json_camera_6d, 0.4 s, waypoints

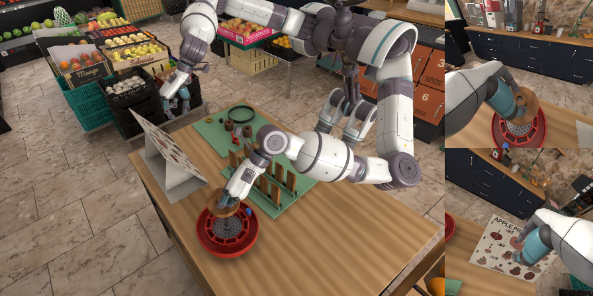R -174 -137 1057, 10 73 68, -88 38 -28, 16, tips 21 32 153, 23 83 155, 9 54 93. L 3 163 879, -41 54 73, 30 -68 67, 23, tips 22 -27 153, 23 -85 154, 9 -56 79. Base. Camera 1806, -10 -72 -68
{"right": {"position": [-0.174, -0.137, 1.057], "rotation": [0.459, 0.574, -0.678, -0.883, 0.379, -0.278], "gripper": 0.016, "thumb": [0.021, 0.032, 0.153], "index": [0.023, 0.083, 0.155], "middle": [0.009, 0.054, 0.093]}, "left": {"position": [0.003, 0.163, 0.879], "rotation": [-0.863, -0.493, -0.112, 0.301, -0.679, 0.669], "gripper": 0.023, "thumb": [0.022, -0.027, 0.153], "index": [0.023, -0.085, 0.154], "middle": [0.009, -0.056, 0.079]}, "base": [0.000, 0.000, 0.000]}

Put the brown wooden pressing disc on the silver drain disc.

{"right": {"position": [-0.174, -0.137, 1.056], "rotation": [0.459, 0.575, -0.677, -0.883, 0.379, -0.277], "gripper": 0.016, "thumb": [0.022, 0.032, 0.153], "index": [0.023, 0.083, 0.155], "middle": [0.009, 0.054, 0.092]}, "left": {"position": [0.010, 0.219, 0.930], "rotation": [-0.861, -0.497, -0.112, 0.302, -0.675, 0.673], "gripper": 0.008, "thumb": [0.024, -0.043, 0.150], "index": [0.025, -0.070, 0.151], "middle": [0.009, -0.056, 0.079]}, "base": [0.000, 0.000, 0.000]}
